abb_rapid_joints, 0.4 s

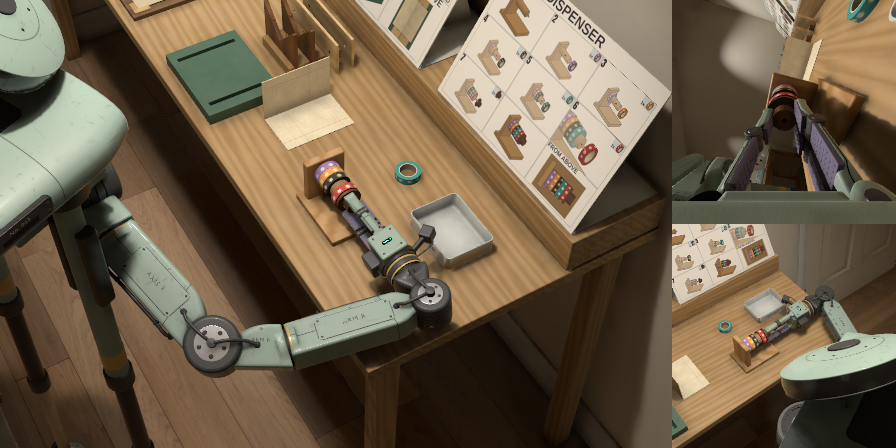R joints 106 68 -75 72 -25 105 -7, 528 -356 76, 40 92 0, 22 -10 -97, 25. Torso joints 540. Base. Camera -532 -1113 1571, 52 39 -76, 59 -80 -1
MoveAbsJ [105.6,67.6,-74.6,71.9,-24.6,104.7,-7.0], vmax, fine, tool0;
g_MoveTo 25.5;
Set_torso [540.3];
Set_base [0.0,0.0,0.0];

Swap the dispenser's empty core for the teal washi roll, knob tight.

MoveAbsJ [103.5,61.5,-64.9,72.1,-31.8,107.5,-40.9], vmax, fine, tool0;
g_MoveTo 37.4;
